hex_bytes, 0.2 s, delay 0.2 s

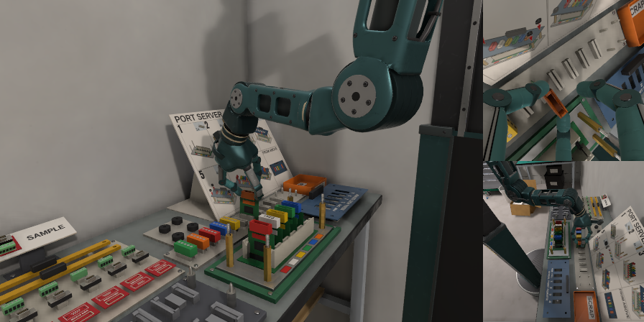R 16 234 735, 29 87 41, 96 -25 -15, 42, tips 0 -29 153, 24 14 152, -27 16 153. Base. Camera 320, -1 22 98, 100 3 0

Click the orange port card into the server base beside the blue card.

800800800800800800FFF8008F178770D77075292275874E800800800
